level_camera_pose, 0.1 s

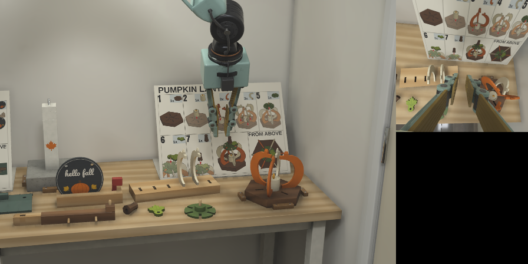R 77 523 1650, 0 93 37, 99 -5 12, 21. Camera 728, 1 31 95, 100 -2 0
R519631663500593537599495512021

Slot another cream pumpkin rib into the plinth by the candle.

R509635664491593536597499525021
